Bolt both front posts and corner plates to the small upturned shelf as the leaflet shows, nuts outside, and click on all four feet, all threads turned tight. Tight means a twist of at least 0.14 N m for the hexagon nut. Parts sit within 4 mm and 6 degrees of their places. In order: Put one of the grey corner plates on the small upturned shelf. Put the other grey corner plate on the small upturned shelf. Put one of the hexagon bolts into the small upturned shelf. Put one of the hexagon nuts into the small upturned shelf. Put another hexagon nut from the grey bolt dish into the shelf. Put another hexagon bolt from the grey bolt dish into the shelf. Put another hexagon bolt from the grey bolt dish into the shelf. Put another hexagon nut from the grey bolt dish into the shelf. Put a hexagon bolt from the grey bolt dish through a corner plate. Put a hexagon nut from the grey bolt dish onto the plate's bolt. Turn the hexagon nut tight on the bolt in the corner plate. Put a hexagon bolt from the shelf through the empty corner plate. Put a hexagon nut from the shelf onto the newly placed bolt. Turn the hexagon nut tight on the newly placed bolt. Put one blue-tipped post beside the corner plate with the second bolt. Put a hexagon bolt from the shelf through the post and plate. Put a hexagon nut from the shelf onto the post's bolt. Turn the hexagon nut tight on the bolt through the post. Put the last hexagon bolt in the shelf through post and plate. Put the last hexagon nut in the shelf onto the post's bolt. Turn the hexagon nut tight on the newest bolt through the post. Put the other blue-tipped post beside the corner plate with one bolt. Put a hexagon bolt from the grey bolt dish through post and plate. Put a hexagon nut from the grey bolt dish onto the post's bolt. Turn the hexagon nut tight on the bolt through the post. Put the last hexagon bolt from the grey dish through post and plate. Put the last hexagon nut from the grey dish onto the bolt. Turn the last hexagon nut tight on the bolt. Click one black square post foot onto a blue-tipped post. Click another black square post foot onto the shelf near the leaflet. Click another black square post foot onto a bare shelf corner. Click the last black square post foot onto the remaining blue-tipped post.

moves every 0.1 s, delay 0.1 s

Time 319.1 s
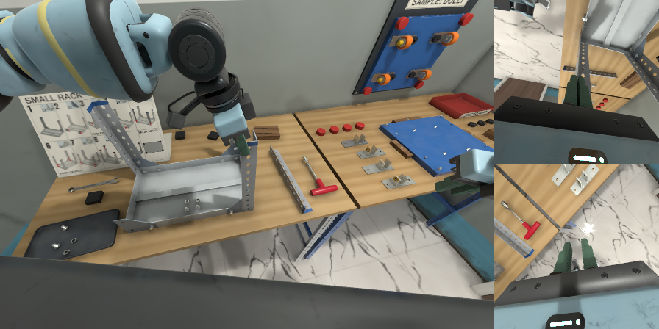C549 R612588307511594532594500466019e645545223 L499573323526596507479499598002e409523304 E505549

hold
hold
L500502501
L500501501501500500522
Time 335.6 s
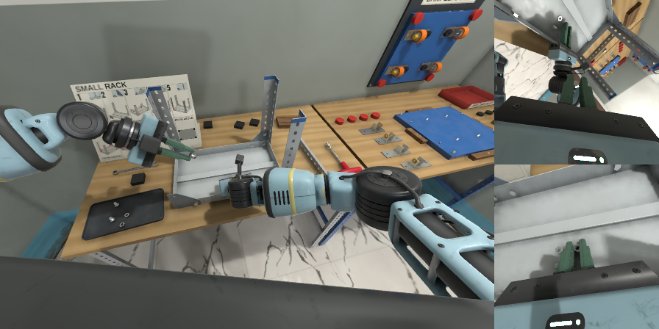C549 R486641354482568571597500525012e566577294 L462589335574565520542434562012e366553272 E505549

hold
R501488501503502503500
R502475502506505506500 L503502502500501502500
R505471503512510511500 L519512508501506512500e519497529
R509473502517514517500 L536524515501510521500e540496553
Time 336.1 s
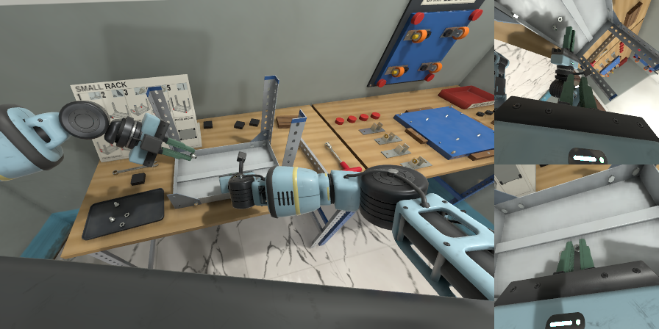C549 R487634355481562576598504520012e568576295 L464590336572567519545435561012e366553273 E505549

R514474498521515523500e516521489 L545530520501512523500e554497560
R518472494522514527500 L546530522501512520500
R519473486521511531500 L544529521500512515500
R522474479520509534500 L544529520500511510500
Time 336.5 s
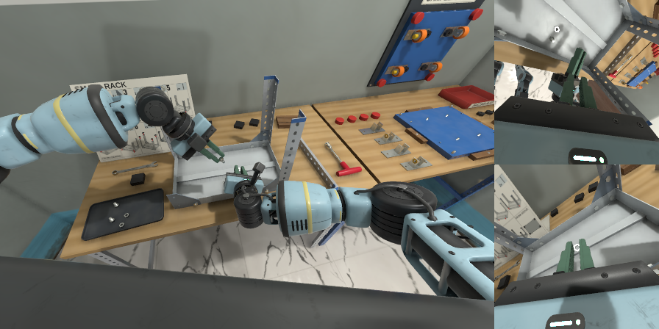C549 R493623353483532593593535505012e575584290 L482602344551586508573452549012e387552295 E505549

R526477475517506536500 L546529520500511505500
R528481471513504538500e530522474 L547530520501512500500
R529485469508502539500e531518473 L548531517501512494500
R528488469504500540500e531516471 L548530514502511489500
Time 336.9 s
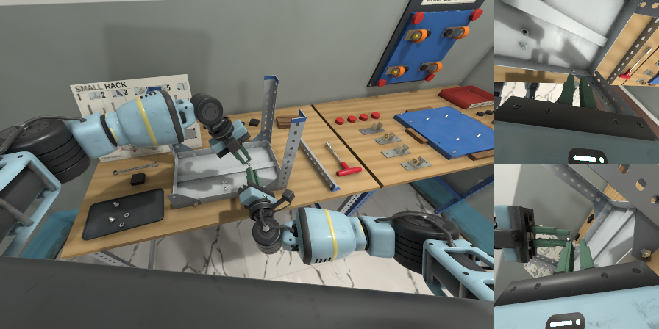C549 R504614342483501599563577510012e587595280 L502615353546589499583457535012e412558307 E505549

R528493470499499540500e530514470 L544527510502511485500
R528497472495499540500e528511470 L540523506503510483500
R526501476491500539500e525509471 L535521501504509482500
R524504480488501538500e522507473 L529517498504508483500
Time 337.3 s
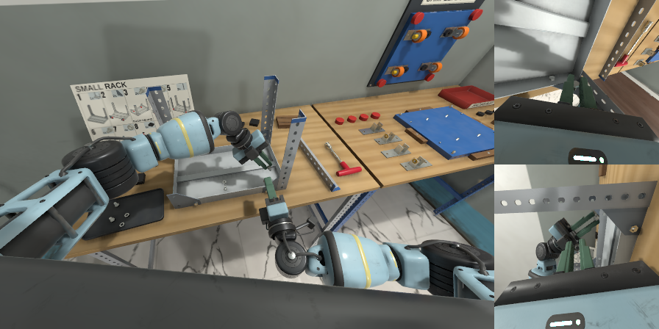C549 R516611330484495599509599506012e600600267 L521626356563577492577439520012e429571307 E505549

R521507483485502537500e518505476 L516511498502504489500
R519510486483504536500e516504478 L505504500501501496500
R517512491482506534500e512503481
R515514494480507533500e510503484
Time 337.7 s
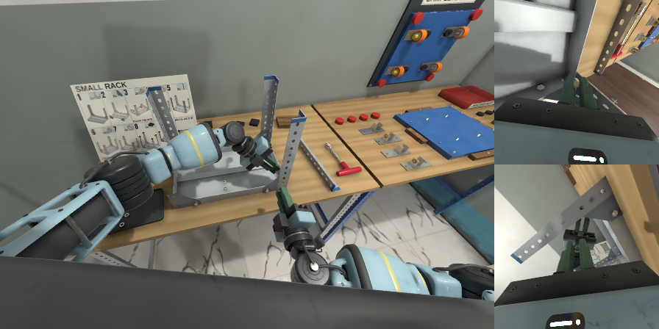C549 R525614323487510599456588485012e608603256 L527630355572569491569429514012e435579305 E505549

R513515498479508533500e507502487
R510516501478510532500e504502491
R508517505478512530500e500502495
R507520508477513528500e498503498
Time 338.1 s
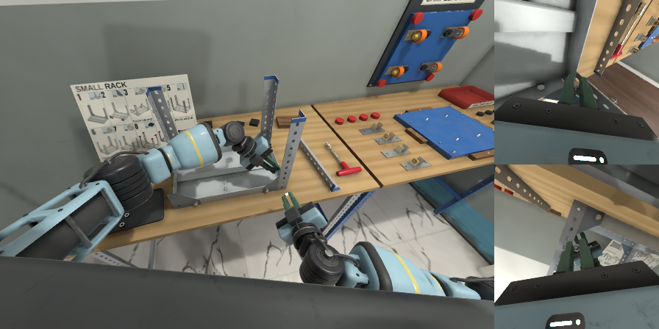C549 R530621322489535593418549471012e611604251 L527630355572569491569429514012e435579305 E505549

R505521511477513524500e495502504
R503521515477511519500
R500523520476508514500
R498524523477505509500
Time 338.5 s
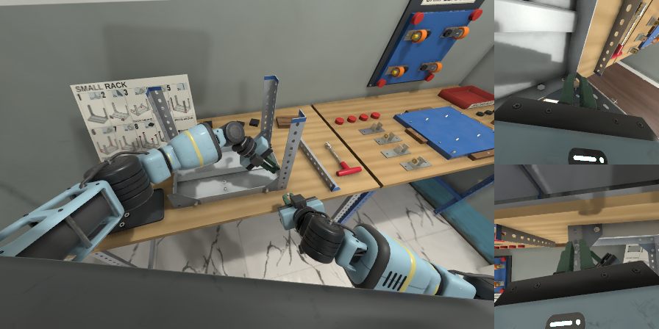C549 R532630328488561579403510478012e610605252 L527630355572569491569429514012e435579305 E505549

R498515515485503505500 L500500500
R499505505
hold
hold
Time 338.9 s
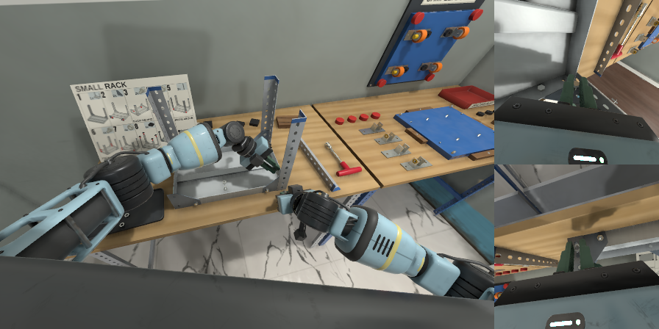C549 R532635333486573567402500480012e606604258 L527630355572569490569429514012e435579305 E505549

hold
hold
hold
L500500501
hold
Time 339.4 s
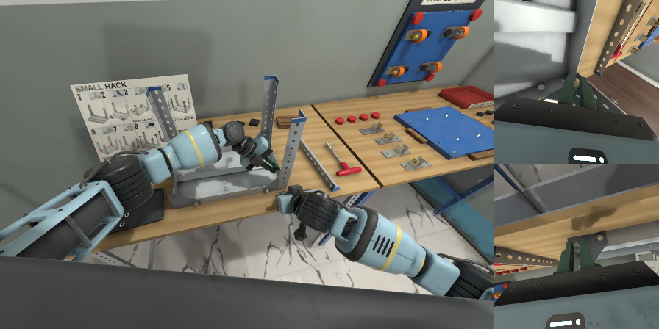C549 R532635333486573567402500480012e606604258 L527630355572569491569429514012e435579305 E505549

hold
hold
R500501502500500498500 L503508499
R500501505501500496500 L505518498
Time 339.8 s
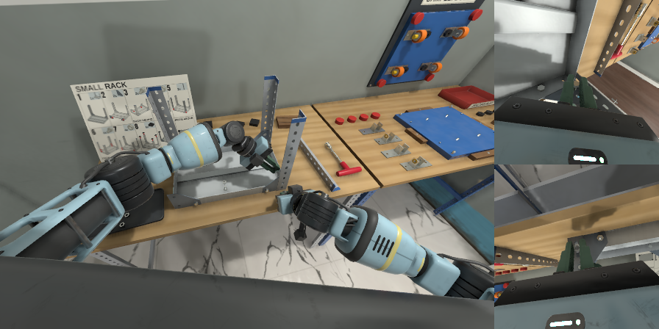C549 R532635333487573567402500480012e606604258 L527630355572569491569429514012e436579305 E505549

R500502506501500495500 L506523497
R499502505500500496500 L506521498501500500500
R499501503 L505517497
R500500501500500499500 L504513496
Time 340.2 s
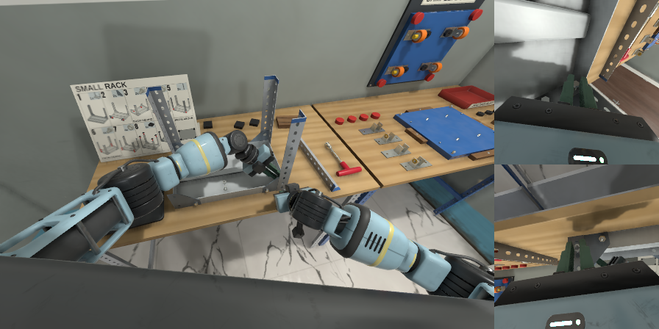C549 R531636336491573568402506480012e604604260 L529639354572569491569429513012e440582303 E505549

L502507495
L502502494
L501501495
L500500498
